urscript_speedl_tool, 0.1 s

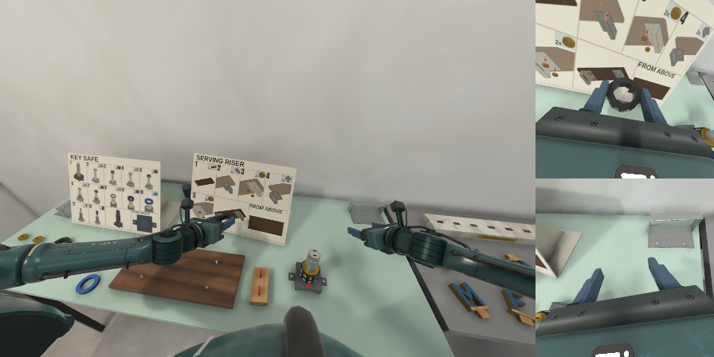R 317 490 371, -13 65 75, 98 -3 20, 78. L -148 472 392, 38 49 78, 92 -18 -33, 54. Base. Camera 1403, 0 60 80, 100 0 0

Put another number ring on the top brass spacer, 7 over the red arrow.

speedl(in_tool([0.000, 0.000, 0.000, 0.00, 0.00, 0.00]), a=5) # right
rq_move(73) # right
speedl(in_tool([0.070, 0.209, 0.112, -0.88, 0.14, 0.36]), a=5) # left
rq_move(152) # left
set_base([0.000, 0.000, 0.00])
